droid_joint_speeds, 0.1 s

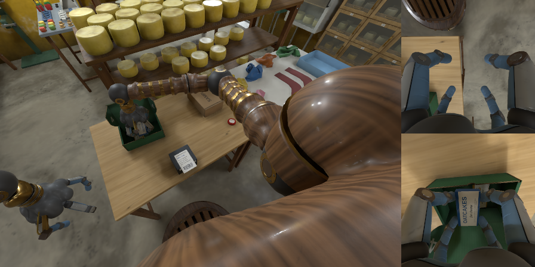R joints 25 71 -92 95 63 -88 36, 701 -11 118, 14 -3 -99, 82 57 10, 77, tips 0 -49 178, 47 1 178, 2 47 178, -48 -1 178. L joints 73 106 -117 142 79 -61 23, 420 330 176, 0 -1 -100, -71 71 0, 108, tips 0 64 178, 64 0 179, 0 -64 179, -64 0 179. Torso joints 373. Base. Camera 96 -35 814, 46 -29 -84, -53 -85 0

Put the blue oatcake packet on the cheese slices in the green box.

[-0.30, 0.01, 0.04, -0.31, -0.08, 0.13, -0.22, 0.68, 0.000, 0.000, 0.000, 0.000, 0.000, 0.000, 0.000, 0.000, 0.000, 0.000, 0.000, 0.000, -0.01, 0.00, 0.00, 0.00, -0.01, 0.00, 0.01, 0.44, 0.000, 0.000, 0.000, 0.000, 0.000, 0.000, 0.000, 0.000, 0.000, 0.000, 0.000, 0.000, 0.002, 0.000, 0.000, 0.00]
